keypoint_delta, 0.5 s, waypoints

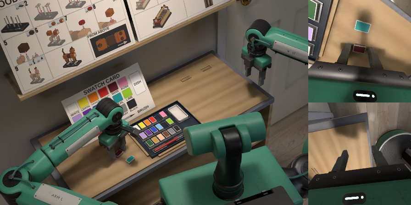R 279 1211 1350, 0 100 -1, 55 -1 -84, 60. L -235 1305 1101, 0 100 0, -63 0 -78, 44. Base. Camera 1331, -6 70 72, 100 8 0

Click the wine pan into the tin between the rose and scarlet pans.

R500500500 L503500500513501521482501479 B500500500
